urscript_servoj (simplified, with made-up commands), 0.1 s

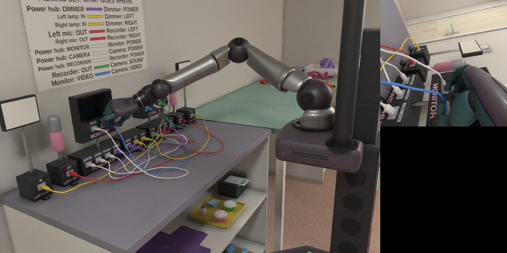R joints 11 64 58 75 23 5 -123, 718 343 166, 68 23 -70, 0 95 31, 15, tips 17 26 106, 17 68 108, 7 44 75, -10 40 66, -22 39 59. Torso joints 622. Base. Camera -189 1163 519, 53 -80 -30, -84 -54 -5
servoj([0.2004, 1.1239, 1.0067, 1.3004, 0.3929, 0.0859, -2.1477])
rq_move(215)
set_thumb([0.017, 0.026, 0.106])
set_index([0.017, 0.068, 0.108])
set_middle([0.007, 0.044, 0.075])
set_ring([-0.010, 0.040, 0.066])
set_little([-0.022, 0.039, 0.059])
set_torso([0.622])
set_base([0.000, 0.000, 0.0000])

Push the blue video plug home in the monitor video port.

servoj([0.2655, 1.0624, 1.0656, 1.4586, 0.3967, 0.0026, -2.1339])
rq_move(211)
set_thumb([0.017, 0.023, 0.106])
set_index([0.017, 0.071, 0.108])
set_ring([-0.010, 0.041, 0.066])
set_base([0.000, 0.000, -0.0004])
